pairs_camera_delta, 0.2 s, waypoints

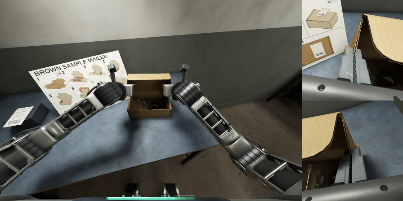R 101 -70 519, -7 -24 97, 99 -9 5, 2. L -123 -70 518, 6 -24 97, 100 8 -4, 2. Base. Head 0 49. Camera 518, 0 -66 -75

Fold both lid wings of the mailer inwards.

R: position x=-5 y=+13 z=+0 rotation rx=+6.0 ry=+2.5 rz=+5.1 grip=-2 | L: position x=+6 y=+15 z=+1 rotation rx=+6.0 ry=-2.5 rz=-5.1 grip=-2 | base forward=+0 left=+0 turn_left=+0.0 | head pan=+0.1 tilt=+0.0
